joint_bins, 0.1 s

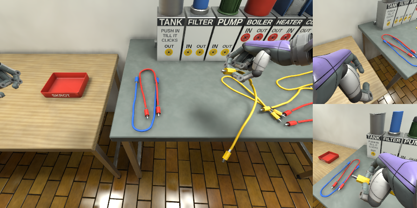R joints 68 75 -43 116 98 -51 31, 460 -200 226, -13 57 -81, 97 23 0, 2, tips 17 34 105, 18 59 109, 7 45 62, -11 43 55. L joints 30 73 6 92 100 -82 3, 423 406 191, -26 -42 -87, -96 18 20, 16, tips 17 -25 107, 17 -68 108, 7 -44 75, -10 -40 66. Torso joints 469. Base. Head 0 52. Camera 143 0 501, 62 0 -79, 0 -100 0

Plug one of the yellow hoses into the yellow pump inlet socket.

136 129 134 125 131 120 139 0 128 128 128 128 128 128 128 128 128 128 128 129 128 128 128 128 128 128 128 42 128 128 128 128 128 128 128 128 128 128 128 128 128 128 128 128 128 128
